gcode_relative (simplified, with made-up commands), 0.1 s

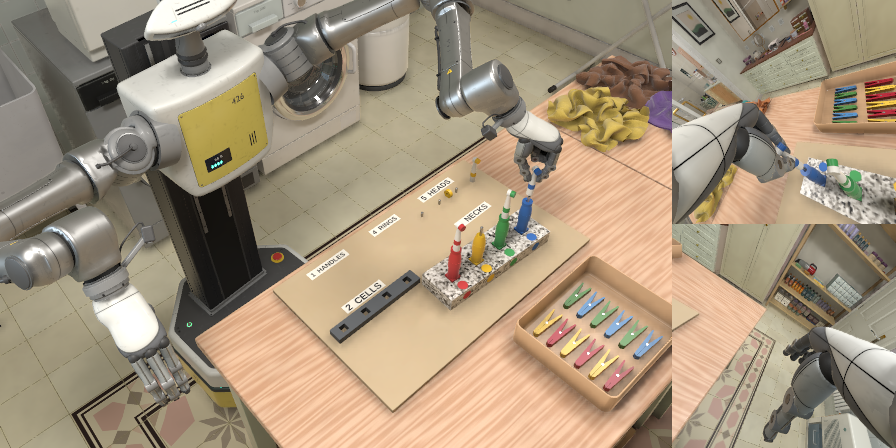R 553 -454 249, 0 0 -100, 98 -17 0, 104, tips 9 -10 133, 25 112 135, 7 113 135, -11 113 131. L 729 325 210, 3 2 -100, -82 -57 -3, 0, tips 17 -41 134, 17 -61 135, 7 -48 68, -11 -47 60. Base. Camera 1128 -572 1076, -51 45 -73, 70 71 -6

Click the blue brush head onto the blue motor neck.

T2 G91 G1 X-0.6 Y0.0 Z-1.5 A-0.5 B-0.4 C0.0 S0.1
